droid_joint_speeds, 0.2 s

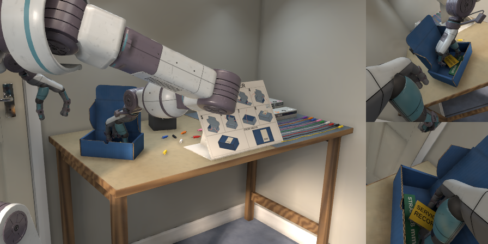R joints 69 47 -81 105 61 -41 -2, 623 -71 27, 7 1 -100, 49 87 4, 38, tips 22 20 145, 22 102 150, 9 55 82. L joints 49 58 -50 134 46 -70 34, 522 152 173, 0 0 -100, -86 51 0, 74, tips 21 -11 153, 30 -105 155, 6 -106 155. Torso joints 540. Base. Camera -807 -721 557, 93 24 -26, 25 -97 1

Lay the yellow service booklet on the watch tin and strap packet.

[0.00, 0.00, 0.00, -0.01, 0.01, 0.00, -0.01, 0.63, -0.001, -0.011, -0.001, -0.002, 0.006, -0.006, 0.000, -0.003, 0.024, 0.01, -0.01, 0.00, -0.01, 0.00, -0.01, -0.01, 0.37, 0.000, 0.000, 0.000, 0.000, 0.000, 0.000, 0.000, 0.000, 0.000, -0.001, 0.000, 0.000, 0.00]
